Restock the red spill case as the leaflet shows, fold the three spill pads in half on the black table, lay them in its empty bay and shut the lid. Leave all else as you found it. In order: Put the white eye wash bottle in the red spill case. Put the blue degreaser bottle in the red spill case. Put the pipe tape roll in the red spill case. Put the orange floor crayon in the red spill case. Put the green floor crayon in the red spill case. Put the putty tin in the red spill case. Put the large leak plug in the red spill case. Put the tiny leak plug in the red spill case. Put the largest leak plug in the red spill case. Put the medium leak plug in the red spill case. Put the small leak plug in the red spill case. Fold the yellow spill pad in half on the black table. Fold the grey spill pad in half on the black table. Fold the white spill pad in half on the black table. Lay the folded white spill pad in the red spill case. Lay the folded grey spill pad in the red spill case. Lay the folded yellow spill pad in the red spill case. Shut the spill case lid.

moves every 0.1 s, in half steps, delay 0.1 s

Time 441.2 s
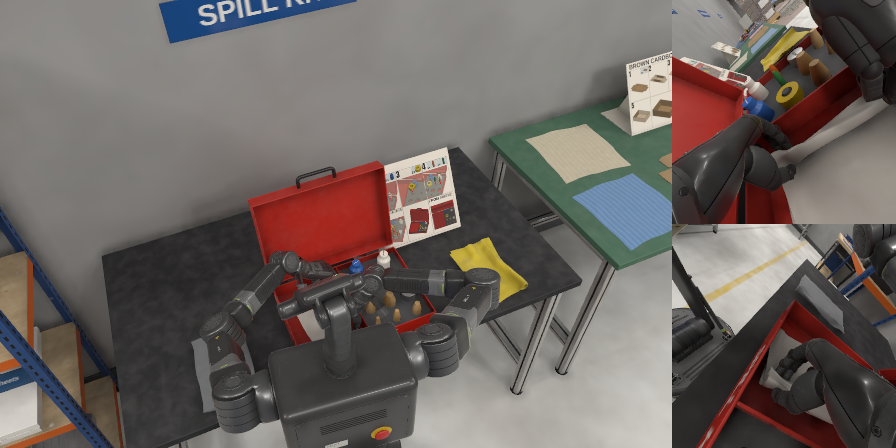C546 R490864488509600504408509463018t515530625i524563626m506564625r490540566l479539559e581803480 L472864529511599504408511462018t515470624i524437625m507437625r490460566l479461560e406814454

R510482502507500485500 L505492498507500485500
R510480502507500485500 L507484499505500485500
R509478500503500488500e494478513 L510478498505500485500e492504494
R505474498 L510474498507500485500
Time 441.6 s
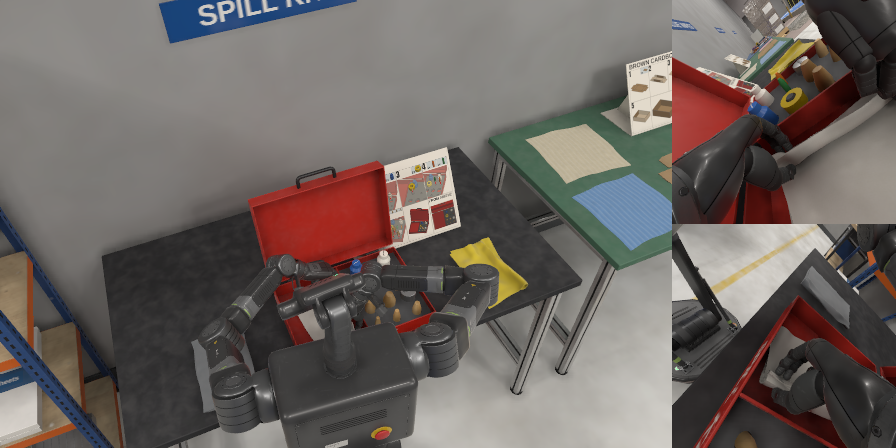C546 R493861489517598507409519463018t515530625i524563626m506564625r490540566l479539559e580800482 L474861530520598508410522463018t515470624i524437625m507437625r490460566l479461560e405816452

R501468494 L506470496
R499464493499500502500 L502466495500500500500
R498464490498500504500 L501460492497500507500
R499464493498500505500 L500460491496500509500
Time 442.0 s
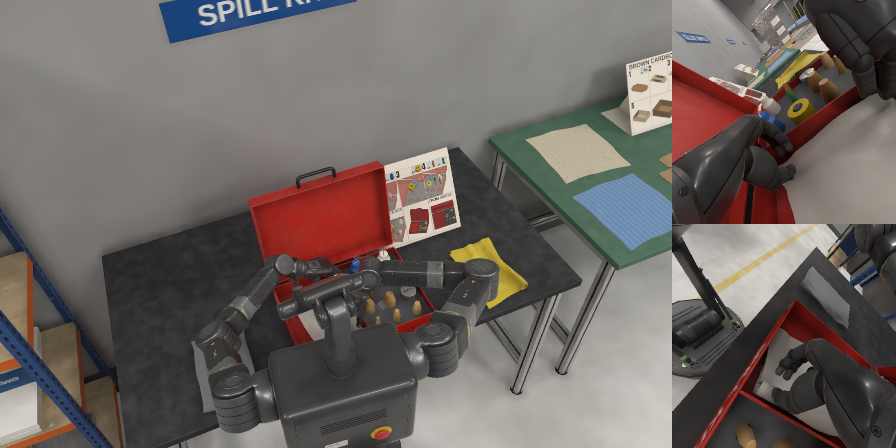C546 R493855488517598507409519463018t515530625i524563626m506564625r490540566l479539559e581797482 L475856529523597509410525463018t515470624i524437625m507437625r490460566l479461560e403814452

R499466493499500506500 L500462491497500507500
R499470493 L497466492497500507500
R497476492498500504500 L499474493498500505500
R496480494 L498478495498500505500
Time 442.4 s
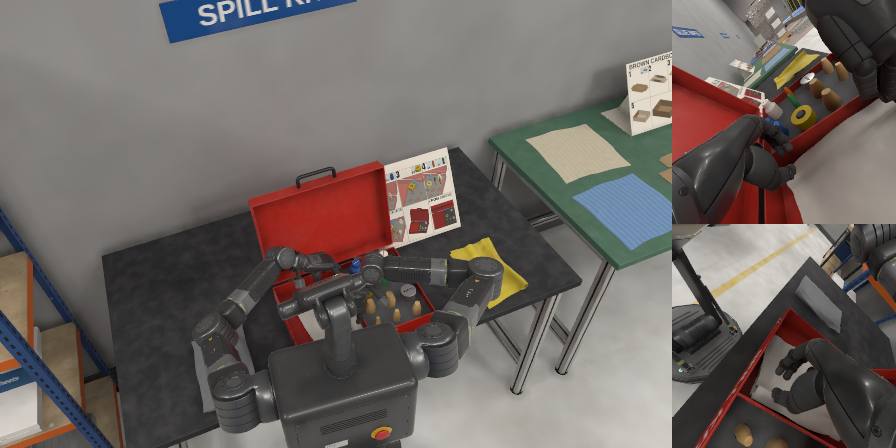C546 R493849487514599506408515463018t515530625i524563626m506564625r490540566l479539559e583796482 L475849528517598507409519463018t515470624i524437625m507437625r490460566l479461560e401810454

L498486495
R499494497
hold
hold
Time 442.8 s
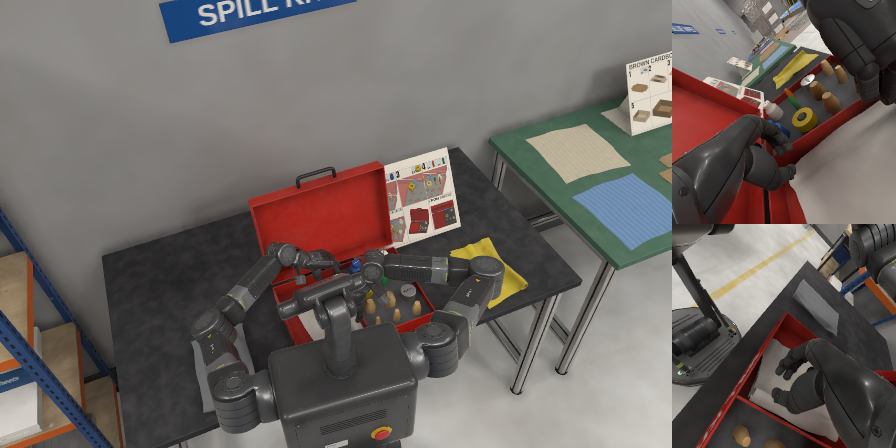C546 R493848487513599505408514463018t515530625i524563626m506564625r490540566l479539559e583795482 L475848527516599506409517463018t515470624i524437625m507437625r490460566l479461560e401809454

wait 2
R496498498 L497498497
R495498498
hold
L496498498
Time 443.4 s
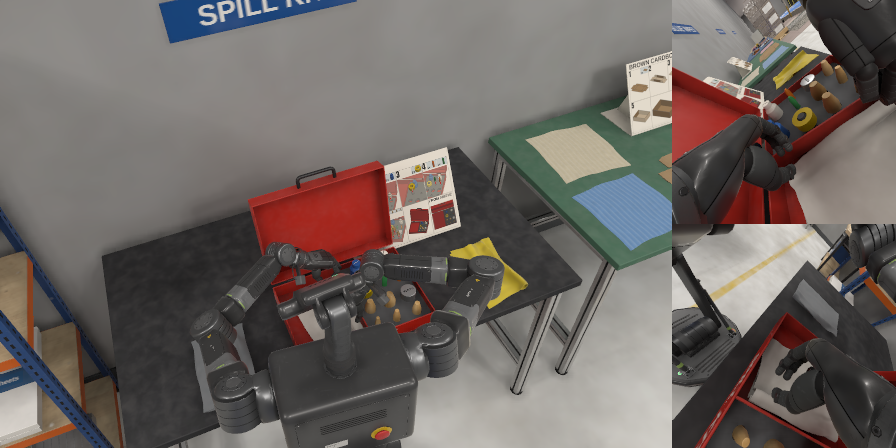C546 R492848487513599505408514463018t515530625i524563626m506564625r490540566l479539559e582795482 L475848527516599506409517463018t515470624i524437625m507437625r490460566l479461560e401809454

hold
hold
R490498493t500494500i500505500m500505500 L490498493t500505500i500494500m500494500
R480496487499500502500t500489500i500511500m500511500 L479496488499502502500t500511500i500488500m500489500
R465496480t500486500i500514500m500514500 L466496483t500514500i500486500m500486500
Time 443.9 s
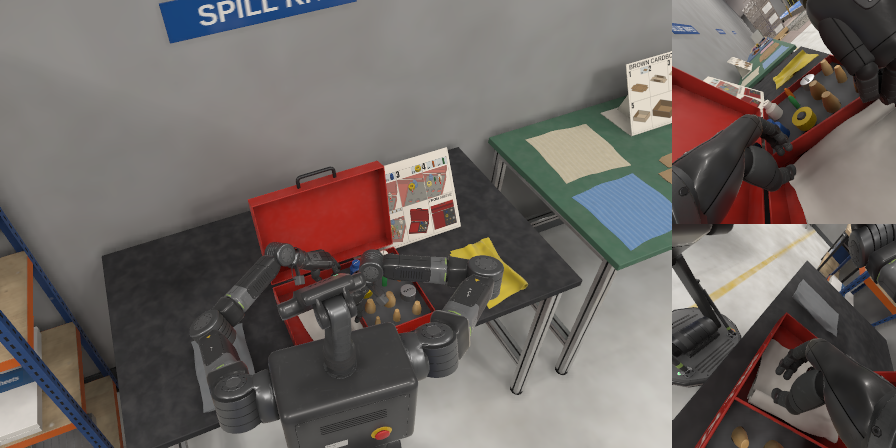C546 R490848485513599505408514463032t515524625i524570626m506571625r490540566l479539559e581796483 L472848526515599506408516463032t515477625i524429625m507429625r490460566l479461560e399809453

R454494475498500504500 L457494479500502504500i500490500
R441494469500500504500 L442494472499500506500
R430492464499502506500 L433492468498500505500
R425492462498502505500t500499500 L428492466498502505500e443490470
